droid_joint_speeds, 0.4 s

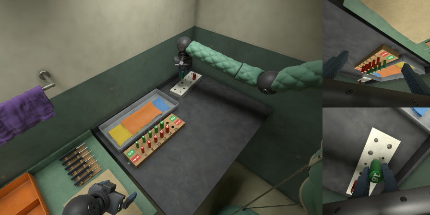R joints 36 22 -21 74 30 -102 58, 890 -337 161, 0 0 -100, 71 71 0, 24. L joints 50 81 -86 117 92 -32 -43, 567 395 186, 23 -53 -82, 92 40 0, 110. Torso joints 938. Base. Camera 291 411 854, 51 -45 -73, -70 -71 -4

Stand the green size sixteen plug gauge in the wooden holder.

[-0.12, -0.16, -0.08, 0.25, -0.11, -0.10, 0.24, 0.83, 0.00, 0.00, 0.00, 0.00, 0.00, 0.00, 0.00, 0.00, 0.000, 0.000, 0.000, 0.000]
